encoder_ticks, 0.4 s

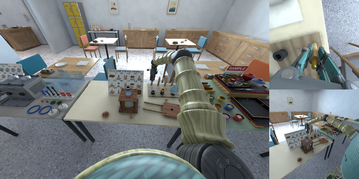R joints 108 38 16 49 -31 -60 -46, 887 -680 110, 1 -1 -100, 49 -87 1, 20. Torso joints 634. Base. Head -27 41. Camera 126 -39 771, 67 -34 -66, -45 -89 0
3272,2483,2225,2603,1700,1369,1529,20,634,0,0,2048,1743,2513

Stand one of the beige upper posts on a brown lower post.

3306,2489,2228,2619,1678,1351,1541,0,634,0,0,2048,1743,2513
